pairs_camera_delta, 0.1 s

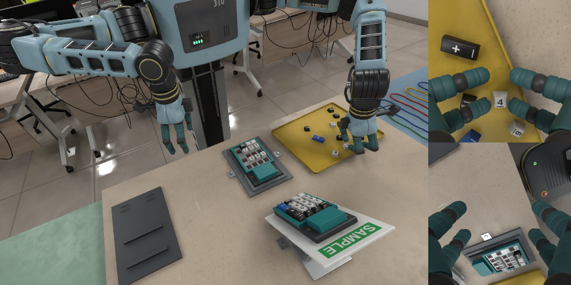R -91 -14 600, 13 68 72, 4 -73 68, 70, tips 19 -43 131, 19 43 131, -19 43 131, -19 -43 131. L 425 8 660, 30 65 70, 4 72 -69, 17, tips 19 16 109, 19 -17 109, -19 -16 109, -19 17 109. Base. Camera 543, -13 -69 -72

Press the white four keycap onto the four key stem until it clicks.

R: position x=+0 y=+0 z=+0 thumb thumb_x=+0 thumb_y=-1 thumb_z=-1 index index_x=+0 index_y=+1 index_z=+0 middle middle_x=+0 middle_y=+0 middle_z=+0 ring ring_x=+0 ring_y=+0 ring_z=+0 | L: position x=+0 y=+2 z=+1 rotation rx=-0.2 ry=+0.0 rz=-0.1 grip=+1 thumb thumb_x=+0 thumb_y=+1 thumb_z=+0 index index_x=+0 index_y=+0 index_z=+0 middle middle_x=+0 middle_y=+0 middle_z=+0 ring ring_x=+0 ring_y=+0 ring_z=+0 | base forward=+0 left=+0 turn_left=+0.0
